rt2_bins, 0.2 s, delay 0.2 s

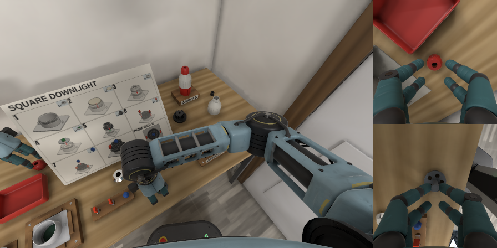R 274 83 794, 0 0 -100, -86 -51 0, 11, tips 19 -13 131, 19 14 131, -19 15 131, -19 -14 131. L 406 517 824, 0 0 -100, 33 94 0, 35, tips 18 26 131, 19 -26 131, -19 -26 131, -19 26 131. Base. Head -6 53. Camera 127 -5 1323, 60 -6 -80, -10 -99 0

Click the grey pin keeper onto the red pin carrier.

0 128 128 128 128 128 128 231 128 127 128 128 128 128 128 126 128 128 130 128 128 128 128 128 128 128 175 128 128 128 128 128 128 128 128 128 128 128 128 128 128 128 128 128
